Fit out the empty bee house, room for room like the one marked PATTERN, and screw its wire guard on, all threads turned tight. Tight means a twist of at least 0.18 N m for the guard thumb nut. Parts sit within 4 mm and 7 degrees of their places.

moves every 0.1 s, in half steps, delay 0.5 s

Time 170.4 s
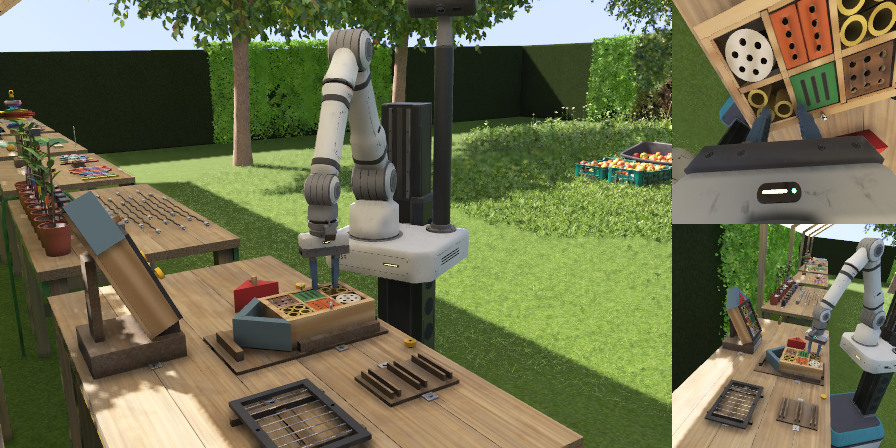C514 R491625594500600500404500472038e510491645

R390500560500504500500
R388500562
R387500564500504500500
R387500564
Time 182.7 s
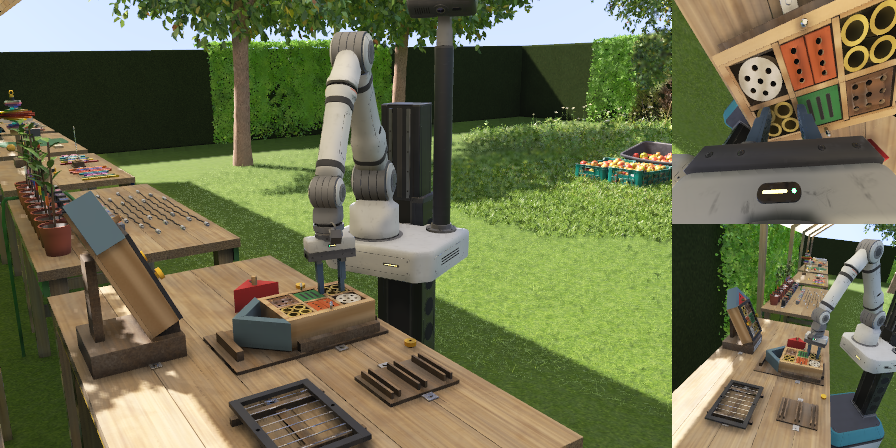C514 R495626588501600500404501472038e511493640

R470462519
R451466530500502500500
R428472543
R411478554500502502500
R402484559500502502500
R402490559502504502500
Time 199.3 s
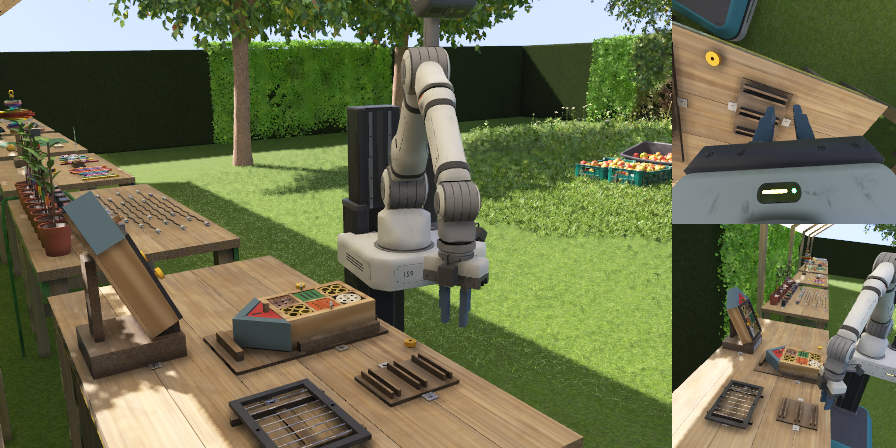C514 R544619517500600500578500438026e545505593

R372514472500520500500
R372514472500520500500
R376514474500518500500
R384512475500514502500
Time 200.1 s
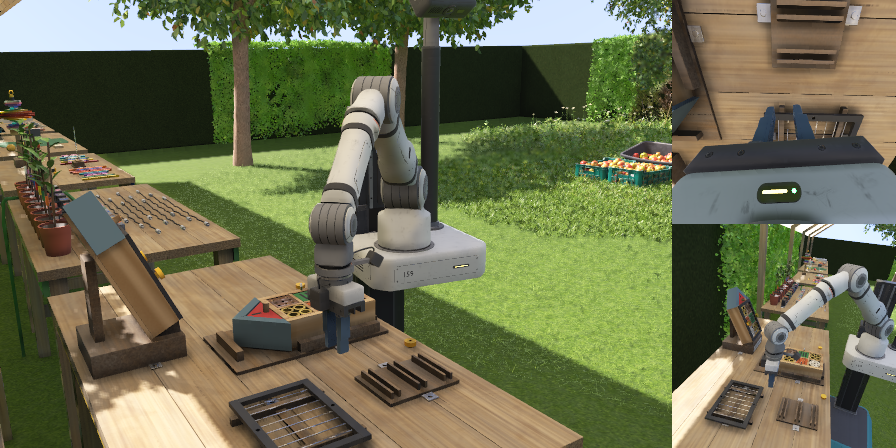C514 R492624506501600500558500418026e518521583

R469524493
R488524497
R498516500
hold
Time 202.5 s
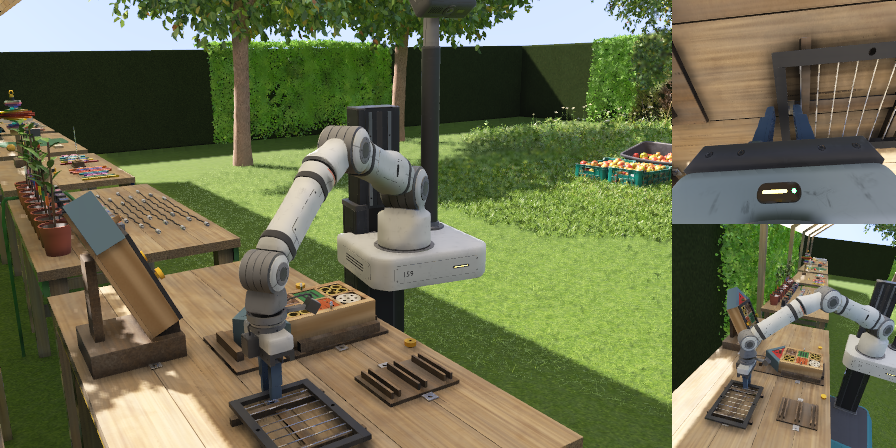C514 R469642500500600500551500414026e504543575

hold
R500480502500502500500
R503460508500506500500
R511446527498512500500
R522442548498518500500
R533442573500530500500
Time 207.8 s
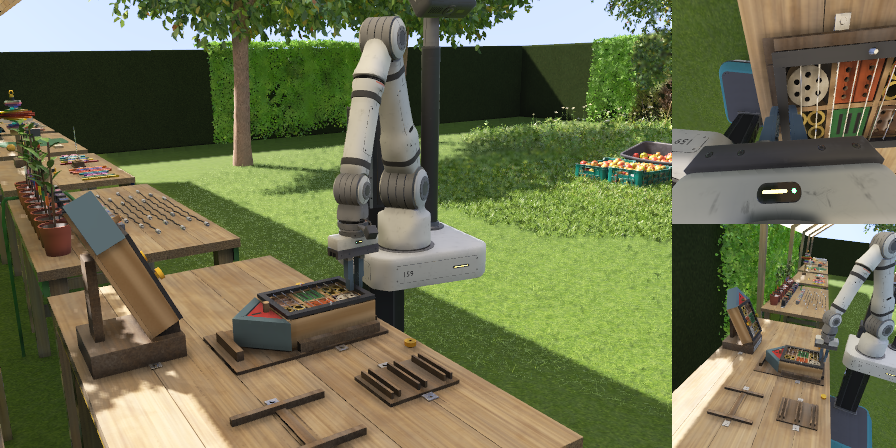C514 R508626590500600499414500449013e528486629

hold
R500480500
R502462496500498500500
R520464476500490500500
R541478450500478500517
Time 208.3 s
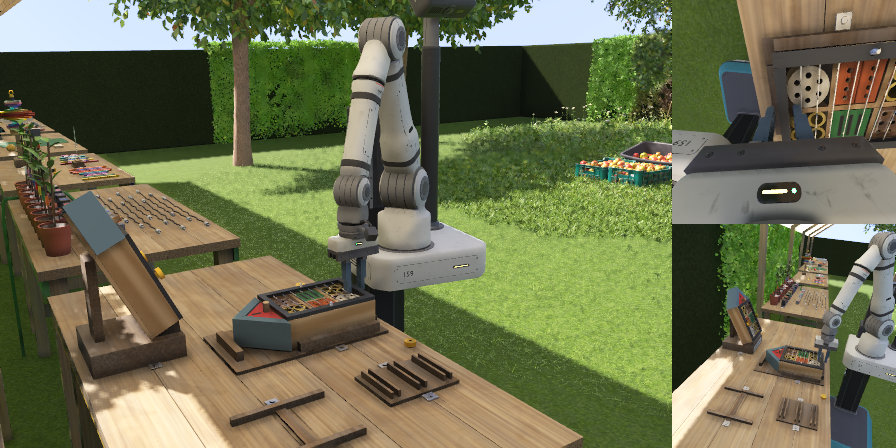C514 R508627590500600499414500449025e528486629

R562496423502460500500
R573508410502448500500
R575520407500444500500
R571526412500446498500
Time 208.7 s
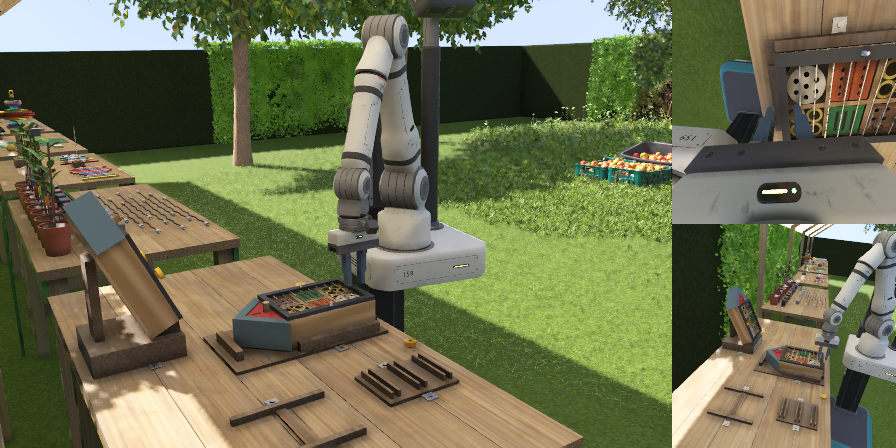C514 R510621588500600499416499446025e532484633

R563530424500454498500
R552534437498464500500
R536540455498476500500
R523544470500484500500
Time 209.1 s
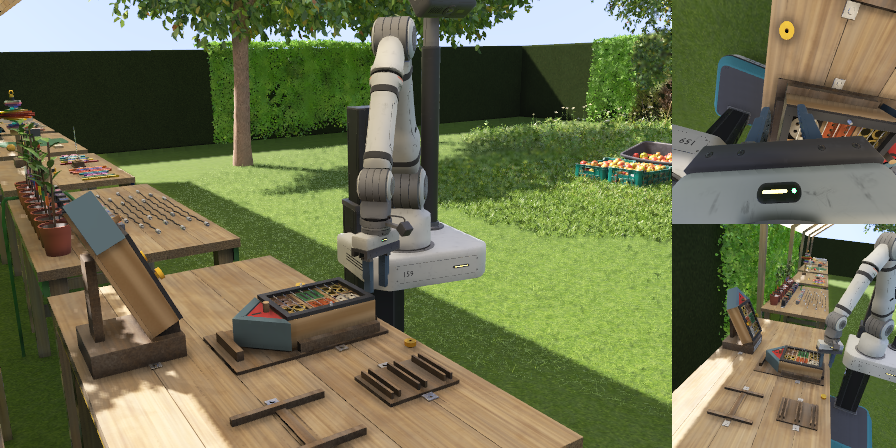C514 R526623568499600500443500418042e536487622

R511538485500492498500
R504530496
R500516500498500500500
hold
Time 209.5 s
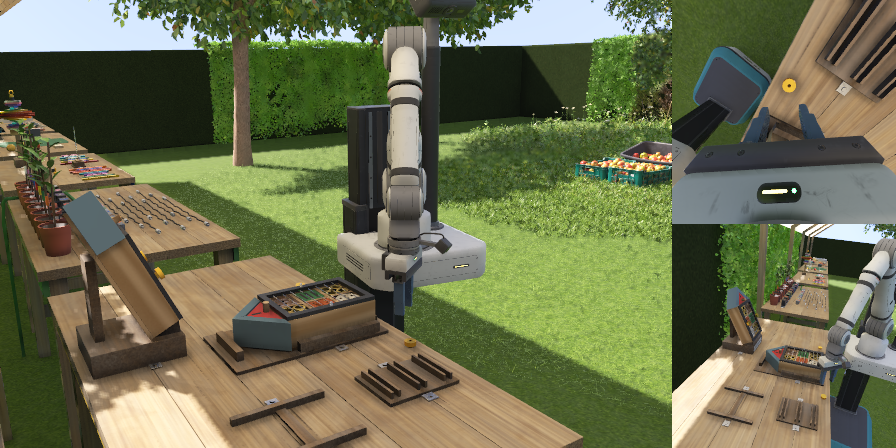C514 R536630556499600500463500407042e540494609

hold
hold
hold
hold
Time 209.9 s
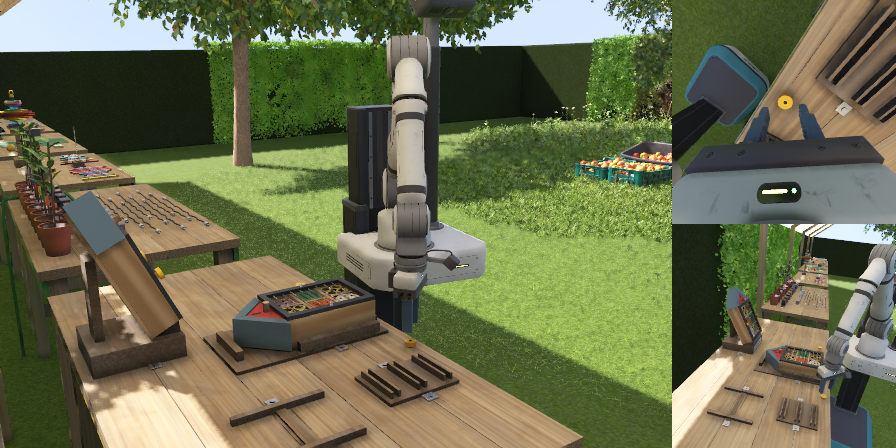C514 R537636555500600500466500406042e540498602

hold
R500518500500504500500
R500534498500508500500
R500540498
R500534498500504500500
R500522500
R500512500500500500500
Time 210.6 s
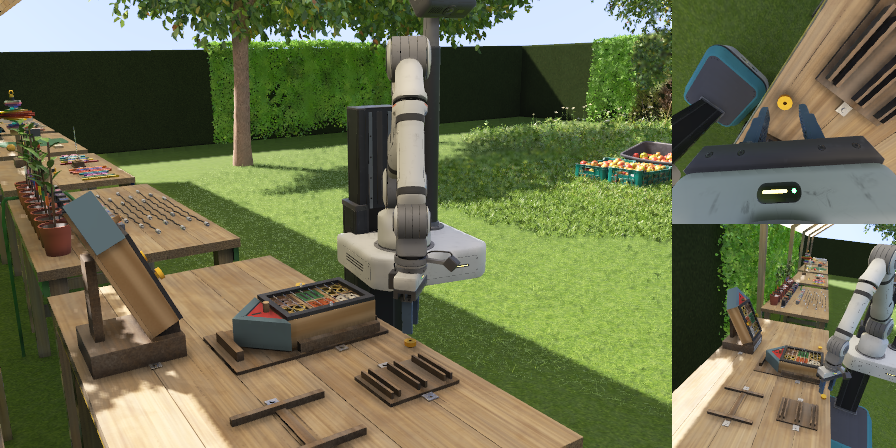C514 R537636554500600500465500406042e540498601

hold
hold
R500498500500500500460
R500500500500500500460
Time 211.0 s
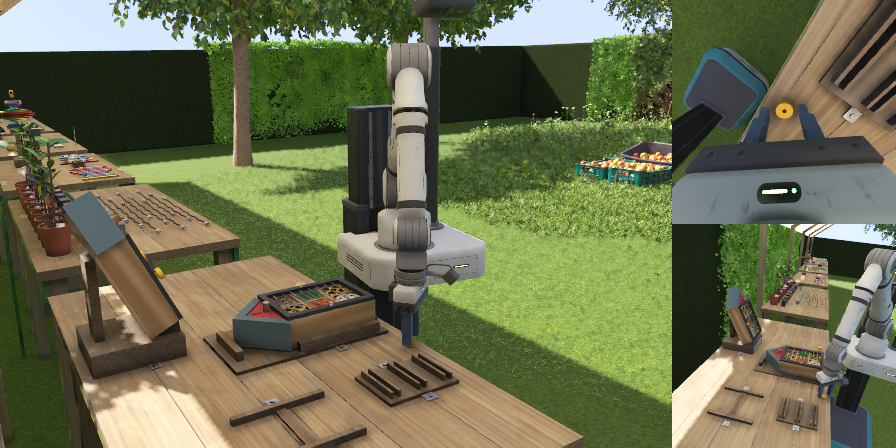C514 R537644554500600500461500408042e540503596

R500500500500500500460
R500500500500500500465
hold
hold
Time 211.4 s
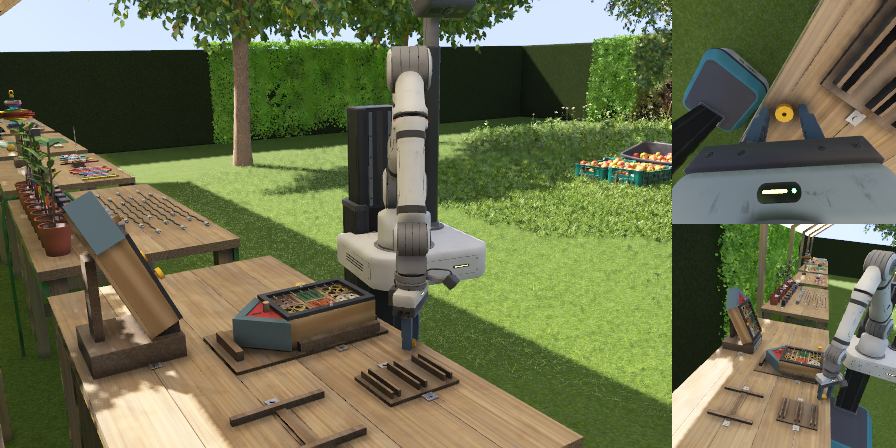C514 R538645554500600500462500408040e540503595

hold
hold
R498478502
R494456503500496500500
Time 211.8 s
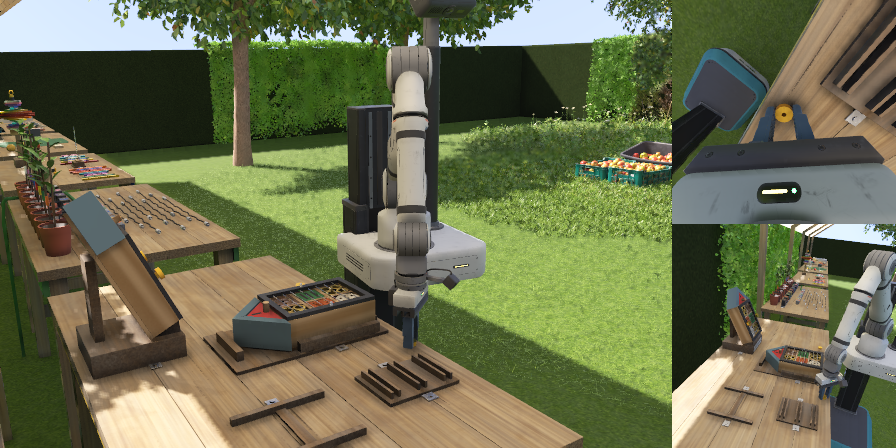C514 R538645554500600500462500408025e540503595

R483438510500492500500
R468428521500486500500
R442422537500476500500
R421422551500466500500
R406432559500456500500
R399444565502450500500
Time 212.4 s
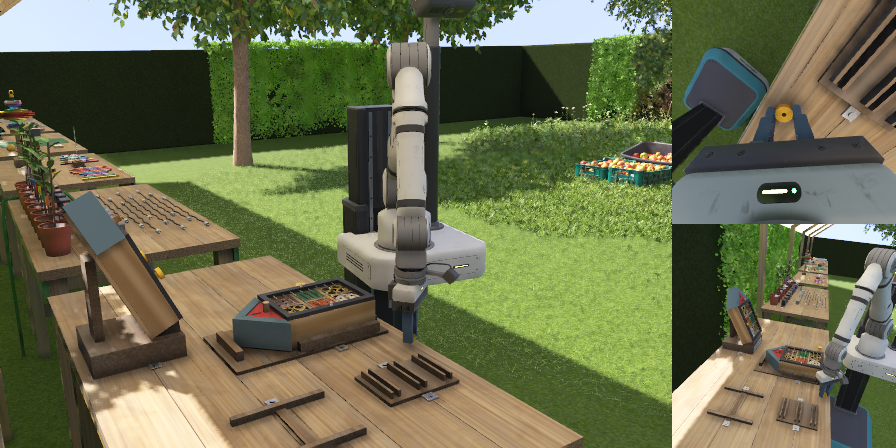C514 R536637555500600500464500407025e540498602

R395454568502448500500
R393462568502448500500
R395470566502450500500
R400474563500452500500
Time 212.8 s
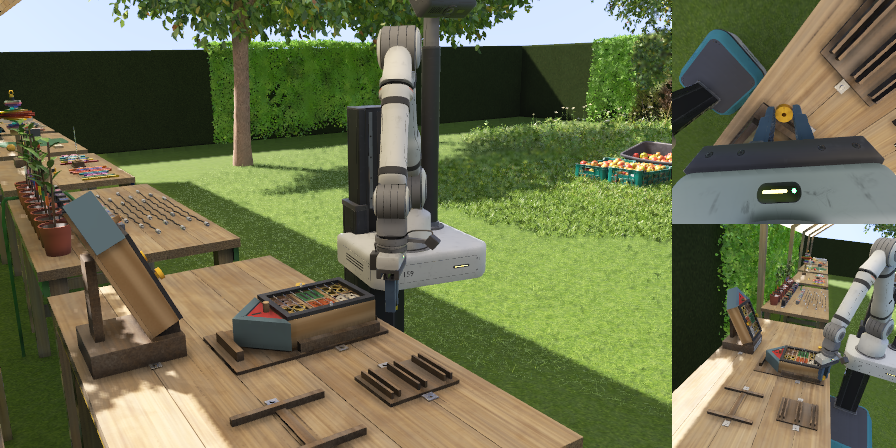C514 R520621565500600499488499401025e534489620

R408480558500460502500
R421486551502470502500
R436500540502478502500
R451512530500484500500
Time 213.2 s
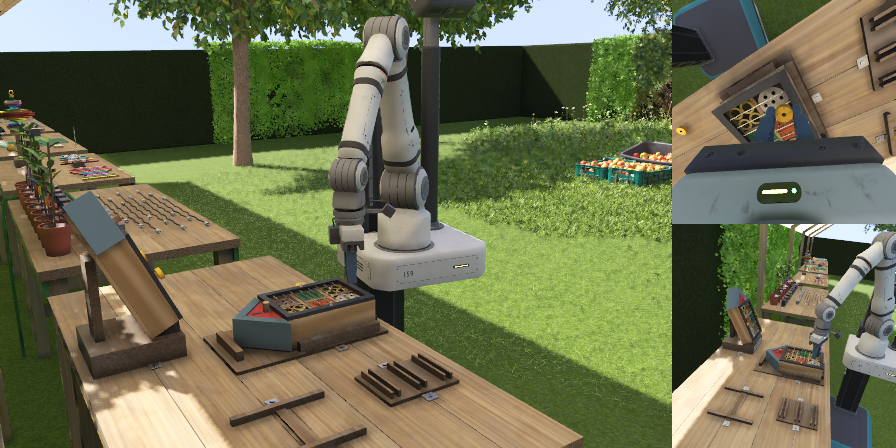C514 R501613577500600500521500402025e529485633

R472522515500490500500
R491526505
R500518500
hold
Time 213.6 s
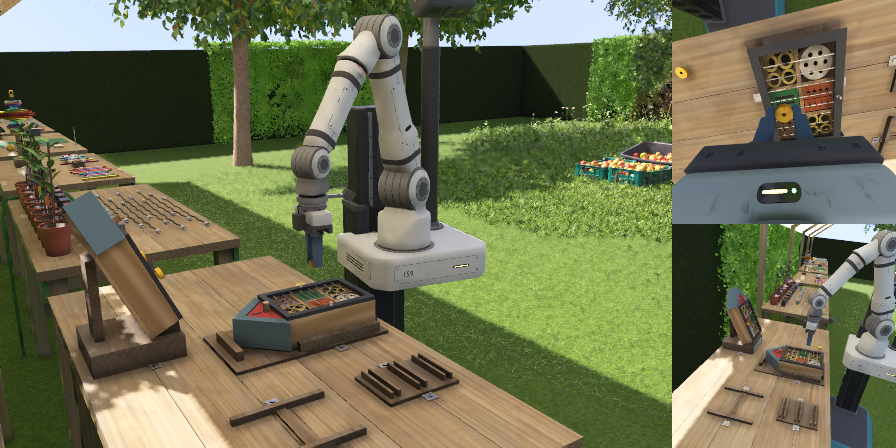C514 R482609589500600500546500411025e524484638

hold
hold
hold
hold
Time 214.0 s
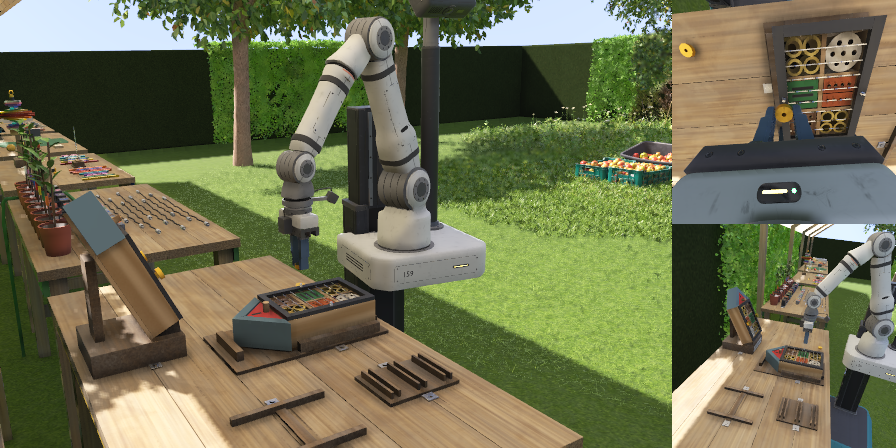C514 R477614592500600500551500414025e520486635

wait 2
R500514502
R500528502500500502500
R498530502
R500522500
R500516500
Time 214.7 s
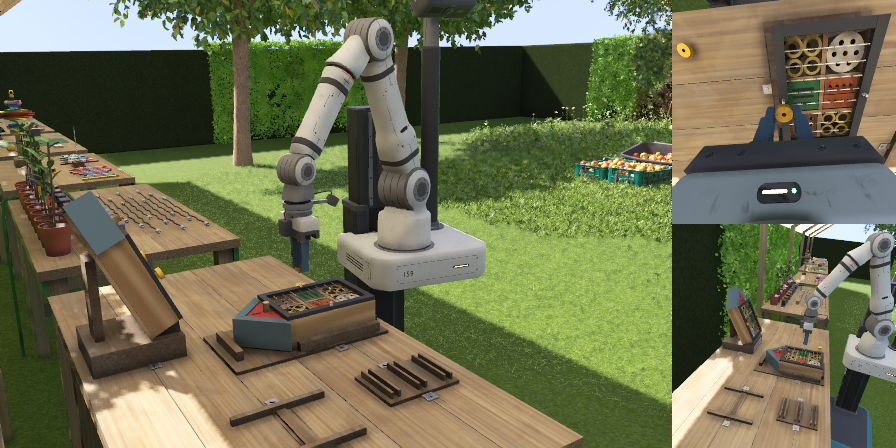C514 R477614592500600500551500414025e520486635

R500514500
R500512500
R500508500
R500504500
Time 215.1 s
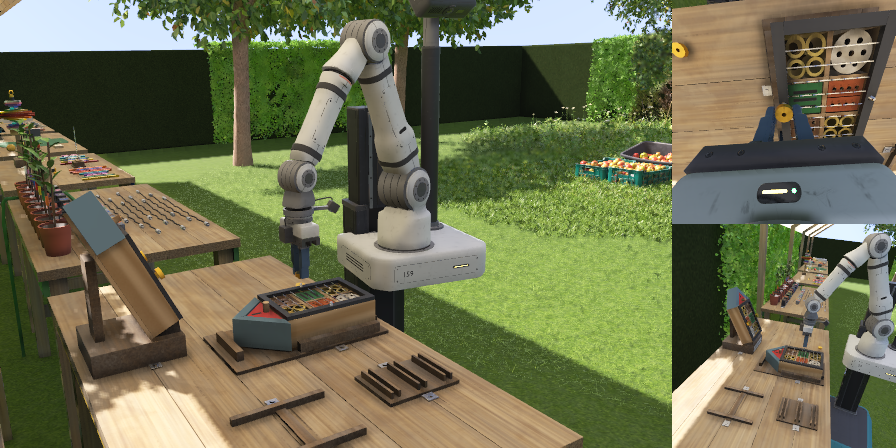C514 R477619592499600500551500414025e517487632

hold
hold
R500502500498546500500
R500502500498592500500
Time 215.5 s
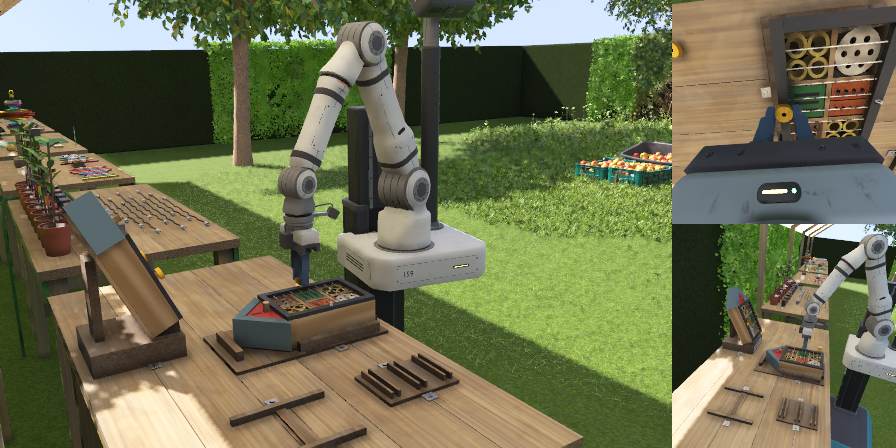C514 R477622592499600500551500414025e516488631

R500502500500612500500
R500502500500614500500
R500502500498614500500
R500502502498614500500
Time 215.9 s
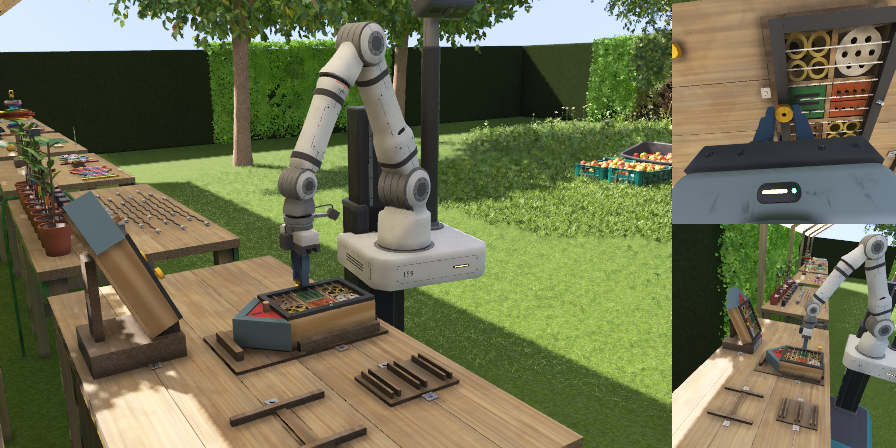C514 R477622592499600500540500408025e516488631

R500502502500614500500
R500502502500614500500
R500502502500614502500
R500502502500614502500
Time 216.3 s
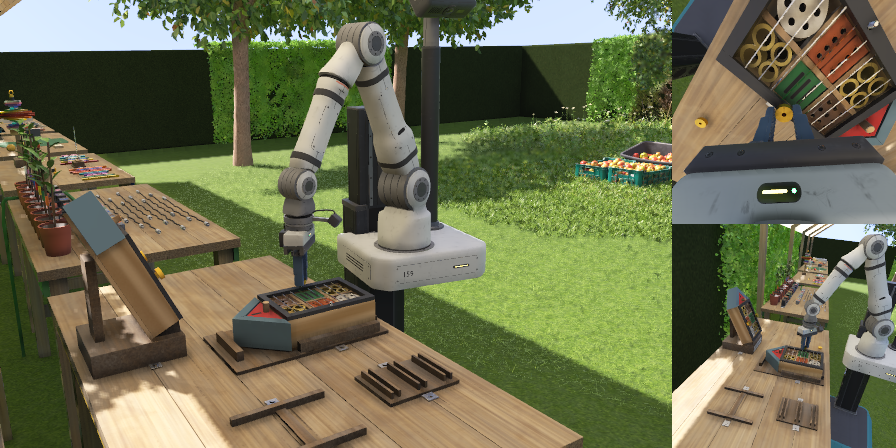C514 R477622592499600500460499408025e516488631

R500502502500614500500
R500502502498614500500
R502502502498614502500
R502502502500614500500
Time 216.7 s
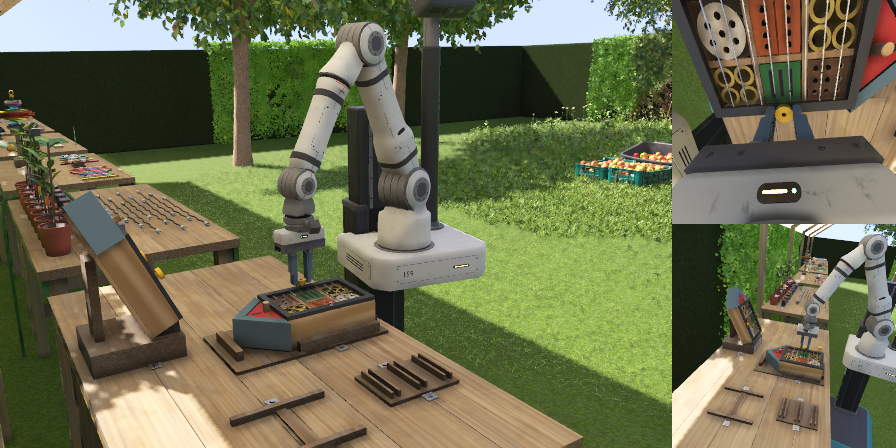C514 R477622592499600500406499467025e516488631

R502502502500614500500
R502502502500614500500
R502502502500614500500
R502502502500614500500
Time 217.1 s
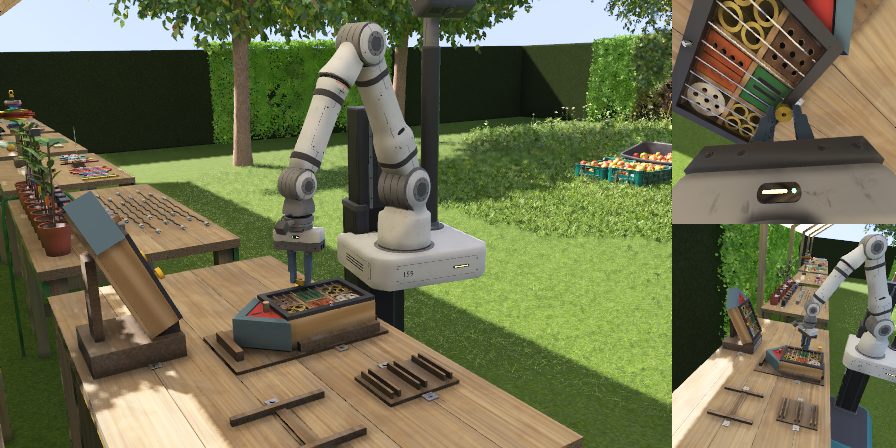C514 R477622592499600499417499556025e516488631

R502502502498614500500
R502502500498614500500
R502502500498614500500
R502502500498614500500
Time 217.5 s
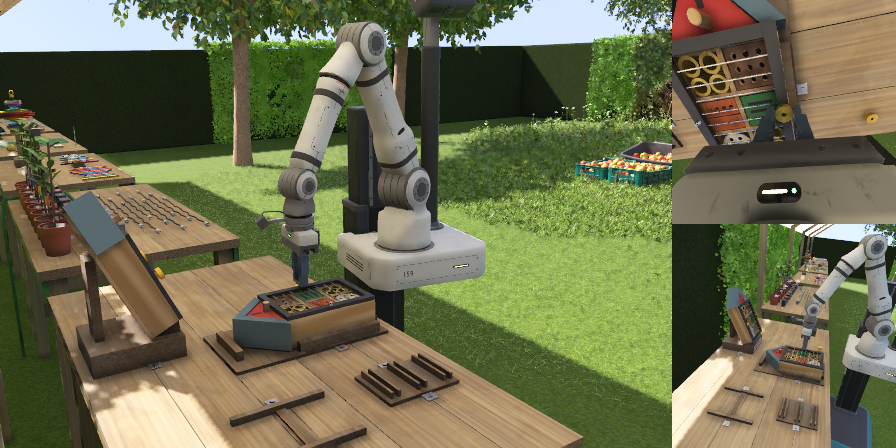C514 R477622592498600500476500597025e516488631

R502502500498614500500
R502502500498614500500
R502502500498614500500
R502502500498614500500
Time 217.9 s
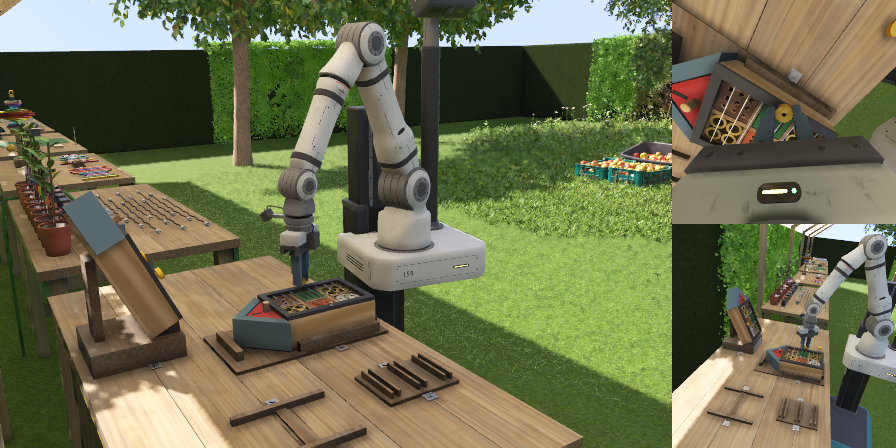C514 R477622592498600500555501583024e516488631

R502502500498614500500
R500502500500606500500
R500502500500568500500
hold
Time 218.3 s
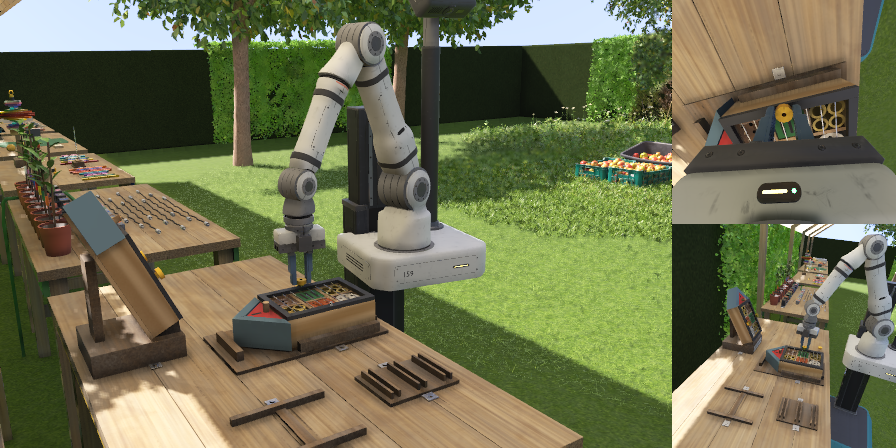C514 R477622592499600500599501515024e516488631

hold
hold
R500502500500502500510
R500502500500502500509
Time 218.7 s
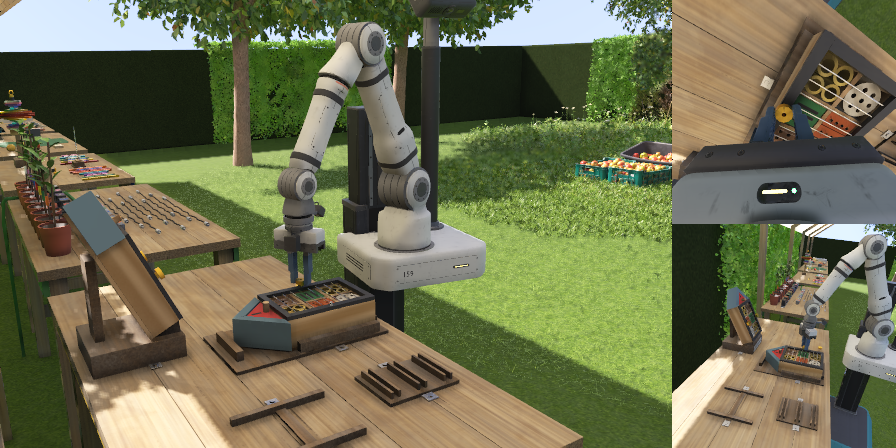C514 R477622592499600499585500448024e516488631

hold
hold
R500498500500474500500
R500498500500426500500
R500500500500394500500
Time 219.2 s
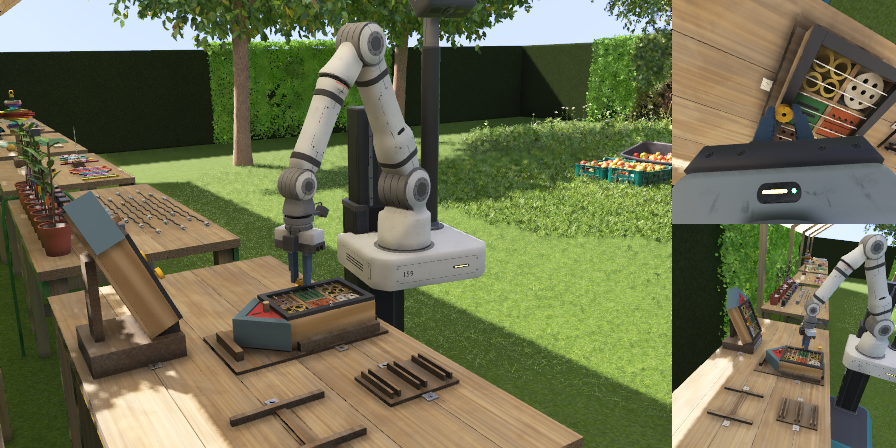C514 R477623592499600499585500447033e515489631

R500500500500384500500
R500500500502382500500
R500500500502382500500
R500500500500380500500
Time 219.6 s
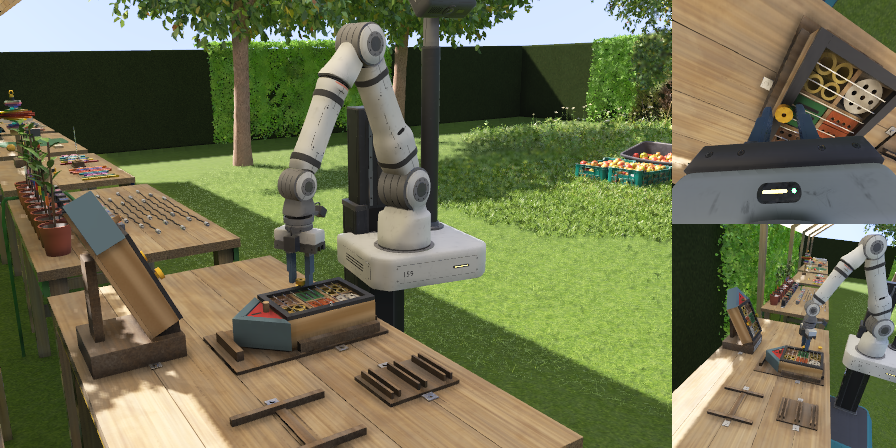C514 R477623592499600499598501479033e516489631

R500500500500380500500
R500500500500382500500
R500500500502382500500
R500500500502382500500
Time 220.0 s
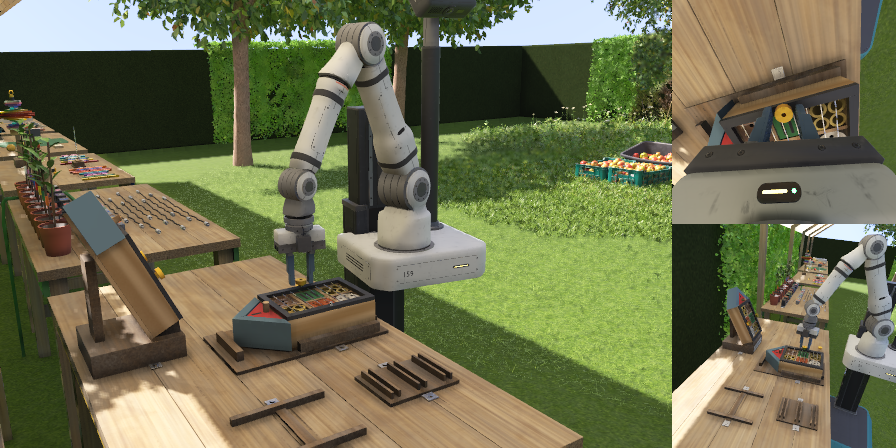C514 R477623592499600500585501552033e516489631

R500498500502382498500
R500498500502382498500
R500500500500382500500
R500500500500382500500
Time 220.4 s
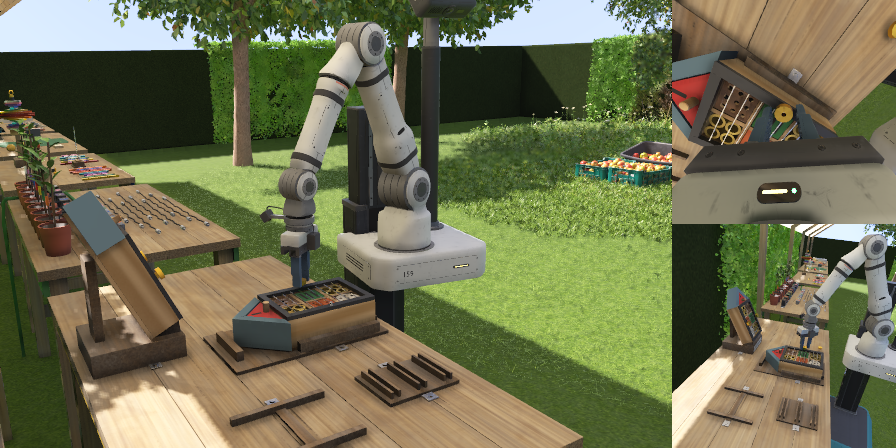C514 R477623592498600499515501599033e516488631

R500500500500382500500
R500500500502380500500
R500500500502380500500
R500500500500382500500
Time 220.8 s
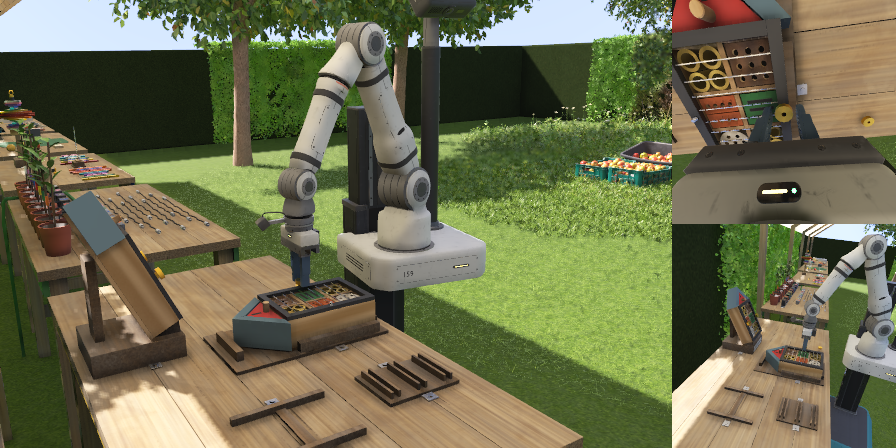C514 R477623592499600500434500575033e516488631

R500500500500382500500
R500500502502382500500
R500500500502382500500
R500500500500382500500
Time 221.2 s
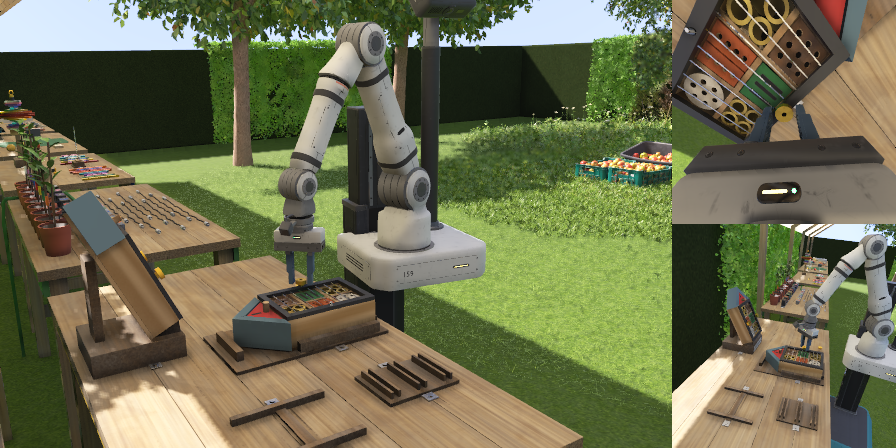C514 R477623592499600500400499497033e516489631

R500500500500382500500
R500498500502408500467
R500500500502454500500
R500500500500486500500
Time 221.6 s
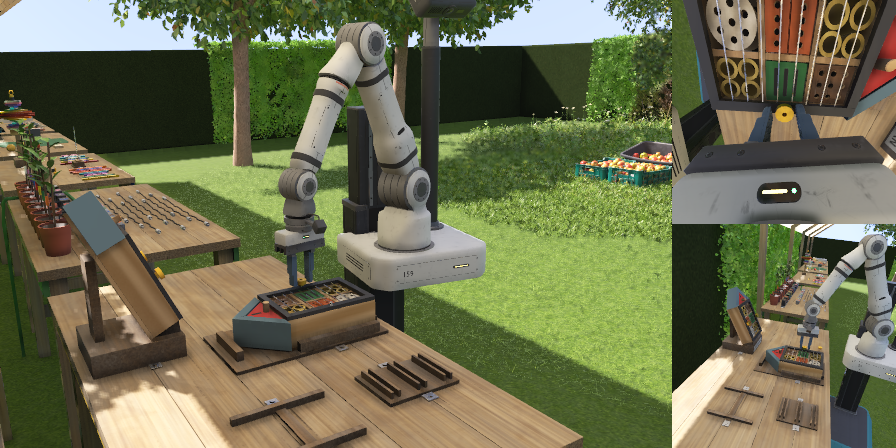C514 R477623592499600500447499415033e516489631

hold
hold
hold
hold
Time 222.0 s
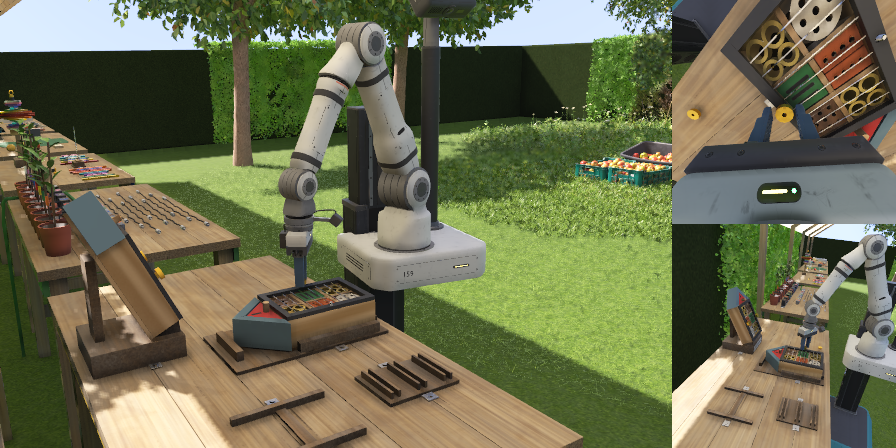C514 R477623592499600500497500400027e516489631

hold
R500500500500550500500
R500500500498598500500
R500500500498616500500
R500500500498618500500
R500500502498620500500
R500500502498620500500
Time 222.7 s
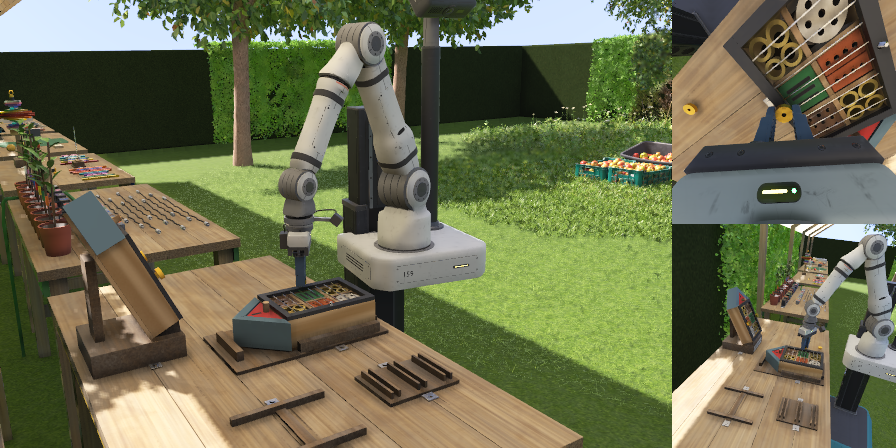C514 R477623592499600500494500400023e516489631

R500500502500618502500
R500500502500618502500
R500500502500618502500
R502500502500618502500
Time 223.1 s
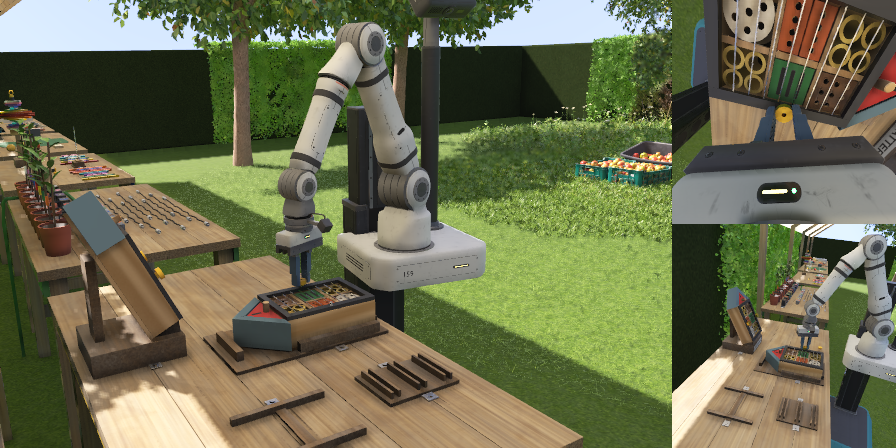C514 R477623592499600500421499439023e515489631

R502500502500618502500
R502500502500620500500
R502500502500620500500
R502500502500618500500
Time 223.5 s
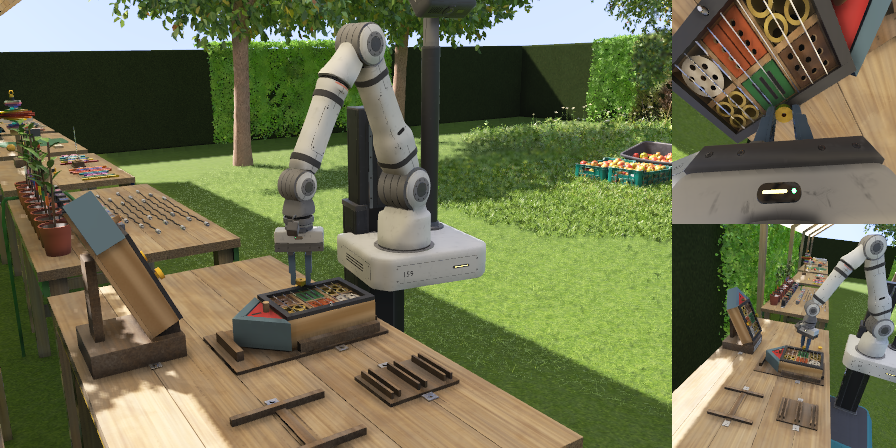C514 R477623592499600500402499522023e515489631

R502500500498618500500
R502500500500618502500
R502500500500618502500
R502500500498618502500
